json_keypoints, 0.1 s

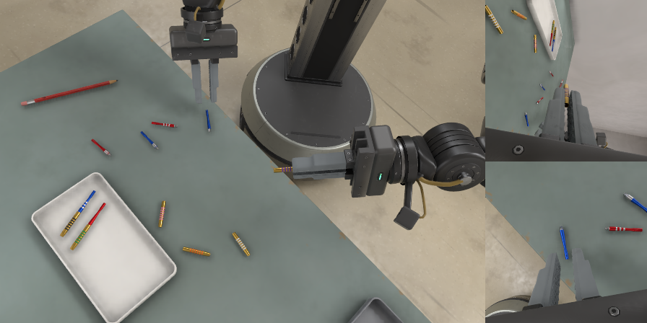R 469 -398 42, 56 11 -82, 20 -98 0, 16. L 645 -248 141, 6 -97 -25, -19 -26 95, 6. Camera 875 -381 636, -42 9 -90, -4 99 11
{"right": {"points": [402.0, -411.0, 140.6, 465.1, -380.0, 41.7, 472.3, -415.3, 41.8]}, "left": {"points": [638.2, -132.6, 170.9, 643.0, -251.8, 152.7, 647.9, -245.1, 128.4]}}

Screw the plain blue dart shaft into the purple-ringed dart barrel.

{"right": {"points": [401.4, -411.0, 140.8, 464.4, -379.8, 41.9, 471.7, -415.0, 42.0]}, "left": {"points": [637.1, -132.8, 171.9, 642.4, -251.3, 151.1, 646.3, -246.0, 132.0]}}
